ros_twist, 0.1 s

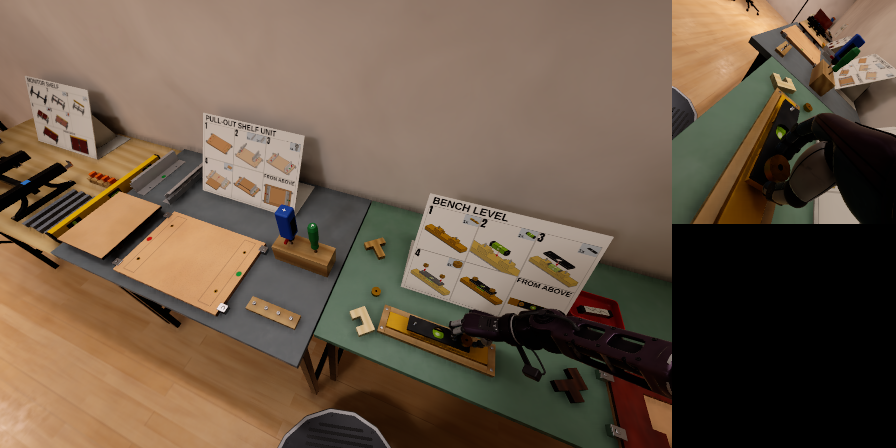R 377 -283 887, 1 0 -100, 36 93 0, 33, tips 12 16 104, 20 62 105, 5 62 105, -9 34 54, -18 33 48. Base. Camera 127 6 1586, 64 9 -77, 13 -99 0

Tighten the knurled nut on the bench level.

twist: {linear: {x: 0.000, y: 0.000, z: 0.000}, angular: {x: 0.01, y: 0.01, z: 2.24}}
gripper: {position: 0.033}
thumb: {thumb_x: 0.000, thumb_y: 0.000, thumb_z: 0.000}
index: {index_x: 0.000, index_y: 0.000, index_z: 0.000}
middle: {middle_x: 0.000, middle_y: 0.000, middle_z: 0.000}
ring: {ring_x: 0.000, ring_y: 0.000, ring_z: 0.000}
little: {little_x: 0.000, little_y: 0.000, little_z: 0.000}
cmd_vel: {linear: {x: 0.000, y: 0.000}, angular: {z: 0.00}}
